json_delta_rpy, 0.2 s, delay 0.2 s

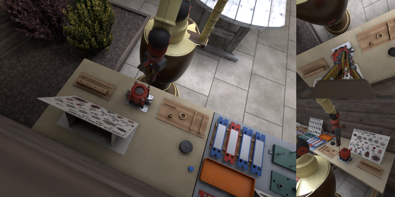R 381 17 1019, 2 0 -100, 37 93 0, 4. Base. Camera 827 124 1756, -41 -9 -91, -39 92 8

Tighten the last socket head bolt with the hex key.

{"arm": {"position": {"x": 1.4, "y": 1.1, "z": 0.0}, "rotation": {"roll": 0.0, "pitch": 0.0, "yaw": -22.3}, "grip": 0.00}}
